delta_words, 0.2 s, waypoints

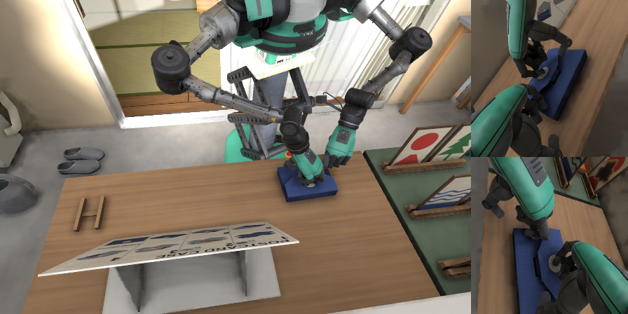R 209 655 435, -17 98 9, 85 19 -49, 30, tips 16 16 107, 16 78 108, 6 44 75, -10 40 66, -22 39 60. L 309 671 501, 0 100 3, 43 -2 90, 29, tips 16 -16 107, 16 -77 108, 7 -43 75, -10 -40 66, -22 -39 60. Base. Camera 695, 1 79 61, 100 -2 0

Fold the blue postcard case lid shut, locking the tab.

R right 1 down 6 away 2 tipaway 0 open 1t499500500i499501500m500501499r500500500l500500500 L right 1 down 4 away 1 tipaway 1 open 1t500500500i500500501m500500500r501499500l501500500 B500500500
